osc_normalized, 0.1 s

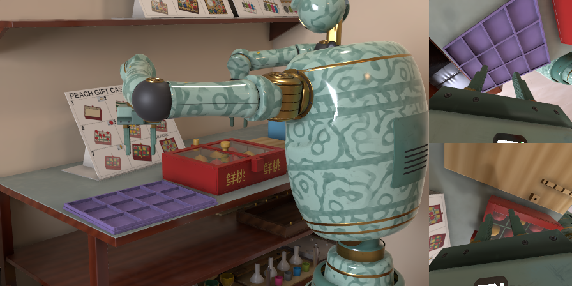R 577 -135 141, 1 0 -100, -83 -55 -1, 35. L 444 390 157, 0 -1 -100, -70 -72 1, 54. Base. Camera -762 1310 523, 69 -69 -22, -70 -71 0

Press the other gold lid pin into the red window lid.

[-0.043, -0.141, -0.017, -0.003, -0.003, -0.047, 0.36, 0.000, 0.000, 0.000, 0.000, 0.000, 0.000, 0.01, 0.000, 0.000, 0.000]
